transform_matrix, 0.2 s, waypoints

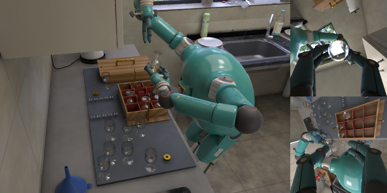R 359 -34 363, 5 48 -87, -10 -87 -49, 47, tips 0 -33 146, 12 32 147, -12 32 147. L 355 84 272, -6 -99 8, 87 -1 49, 39, tips 0 28 145, 12 -28 147, -12 -29 147. Base. Camera 658 1084 828, -21 -80 -57, -97 24 2
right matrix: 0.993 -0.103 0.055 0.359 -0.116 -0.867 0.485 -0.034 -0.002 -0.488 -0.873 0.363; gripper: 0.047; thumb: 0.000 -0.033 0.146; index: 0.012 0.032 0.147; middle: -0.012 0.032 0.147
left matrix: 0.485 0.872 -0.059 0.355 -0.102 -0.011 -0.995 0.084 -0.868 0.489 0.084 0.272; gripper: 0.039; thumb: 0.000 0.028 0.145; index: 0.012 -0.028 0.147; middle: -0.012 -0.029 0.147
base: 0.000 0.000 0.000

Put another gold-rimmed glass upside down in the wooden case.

right matrix: 0.996 -0.072 0.049 0.354 -0.087 -0.860 0.502 -0.037 0.006 -0.504 -0.863 0.372; gripper: 0.048
left matrix: 0.207 0.975 -0.081 0.360 -0.196 -0.040 -0.980 0.050 -0.959 0.219 0.183 0.271; gripper: 0.025; thumb: 0.000 0.018 0.143; index: 0.012 -0.020 0.145; middle: -0.012 -0.021 0.145
